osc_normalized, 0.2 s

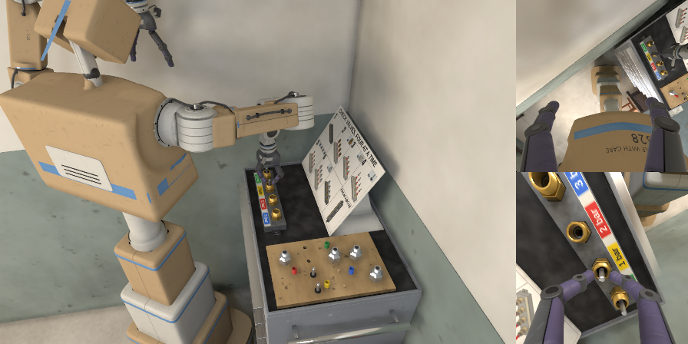R 377 -296 73, 0 1 -100, 0 100 1, 21, tips 0 -19 146, 0 18 147. L 296 60 535, 0 0 -100, 0 -100 0, 126, tips 0 75 146, 0 -74 147. Base. Camera -552 -729 941, 69 36 -63, 42 -91 -6

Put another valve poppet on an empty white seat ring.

[-0.004, -0.005, 0.064, 0.000, 0.000, 0.000, 0.67, 0.000, 0.000, 0.000, 0.000, 0.000, 0.000, 0.000, 0.000, 0.000, 0.000, 0.000, 0.000, -1.00, 0.000, 0.000, 0.000, 0.000, 0.000, 0.000, 0.000, 0.000, 0.000]
